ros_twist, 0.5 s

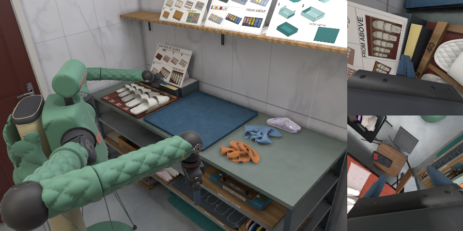R 491 -552 275, 0 0 -100, 0 100 0, 110. L 668 811 127, 71 40 -58, -50 -28 -82, 0. Base. Camera 296 -1325 1043, 17 86 -49, 97 -23 -8

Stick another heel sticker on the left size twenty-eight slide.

right_twist: {linear: {x: -0.002, y: 0.000, z: 0.001}, angular: {x: 0.00, y: 0.00, z: 0.00}}
right_gripper: {position: 0.110}
left_twist: {linear: {x: -0.233, y: 0.091, z: 0.039}, angular: {x: -0.10, y: 0.18, z: 0.00}}
left_gripper: {position: 0.015}
cmd_vel: {linear: {x: 0.000, y: 0.000}, angular: {z: -0.001}}
